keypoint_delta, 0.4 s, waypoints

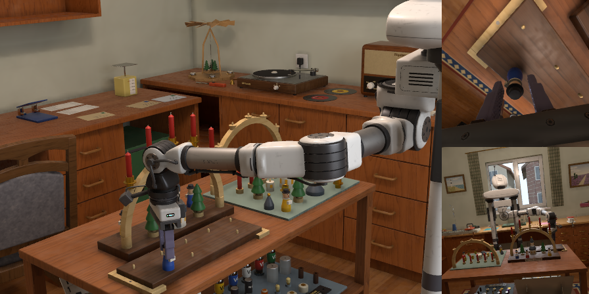R -142 633 1339, 1 100 0, -32 0 95, 39. Base. Camera 706, -1 28 96, 100 3 0

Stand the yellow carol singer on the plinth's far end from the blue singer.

R502463503501501500500501500 B500500500
